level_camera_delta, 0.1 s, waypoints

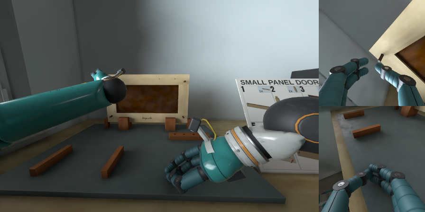R 31 201 215, -68 65 33, 43 -2 90, 0, tips 0 -7 144, 12 2 146, -12 1 143. L -252 -28 491, -54 -16 83, 46 76 45, 13, tips 0 15 145, 12 -15 147, -12 -15 146. Base. Head 3 10. Camera 236, 0 18 98, 100 0 0

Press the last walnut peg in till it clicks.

R501516497497500498500t500501499i500500500m500503504 L499496501500499501501t500499500i500500500m500500499 B500500500 E500500
